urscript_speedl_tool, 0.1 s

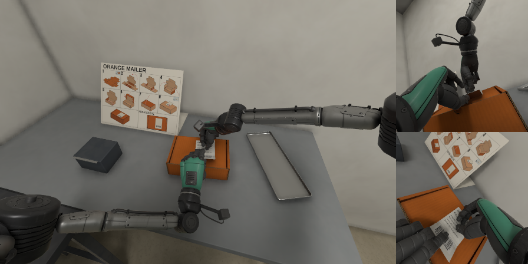R 32 487 470, -11 99 -6, -37 2 93, 4, tips 15 36 124, 23 57 125, 6 55 124, -10 40 66, -21 39 60. L 21 471 399, 24 39 89, 8 90 -42, 10, tips 16 -29 125, 15 -65 125, 6 -43 74, -10 -40 66, -21 -39 59. Base. Head -2 40. Camera 1423, 0 67 75, 100 0 0

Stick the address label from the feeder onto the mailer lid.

speedl(in_tool([0.000, 0.000, 0.000, 0.00, 0.00, 0.00]), a=5) # right
rq_move(212) # right
set_thumb([0.000, 0.000, 0.000]) # right
set_index([0.000, 0.000, 0.000]) # right
set_middle([-0.005, 0.012, 0.000]) # right
set_ring([0.000, 0.000, 0.000]) # right
set_little([0.000, 0.000, 0.000]) # right
speedl(in_tool([0.001, 0.008, -0.017, 0.00, 0.00, 0.00]), a=5) # left
rq_move(230) # left
set_thumb([0.000, 0.000, 0.000]) # left
set_index([0.000, 0.000, 0.000]) # left
set_middle([0.000, 0.000, 0.000]) # left
set_ring([0.000, 0.000, 0.000]) # left
set_little([0.000, 0.000, 0.000]) # left
set_base([0.000, 0.000, 0.00])
set_head([0.00, 0.00])
